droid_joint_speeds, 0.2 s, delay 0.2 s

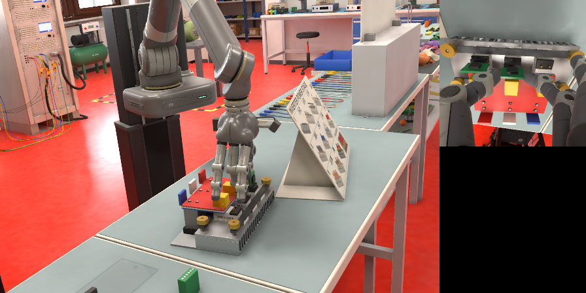R joints 15 40 4 91 -19 58 34, 646 -118 134, -1 1 -100, 53 -85 -1, 34, tips 0 -30 175, 30 95 177, 0 27 177, -30 101 174. Torso joints 783. Base. Camera 1519 -767 606, -78 53 -34, 58 81 -8

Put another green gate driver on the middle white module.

[0.00, 0.03, 0.00, 0.00, 0.01, -0.04, 0.01, 0.88, 0.000, 0.000, 0.000, 0.000, 0.000, 0.000, 0.000, 0.000, 0.000, 0.000, 0.000, 0.000, 0.000, 0.000, 0.000, 0.00]
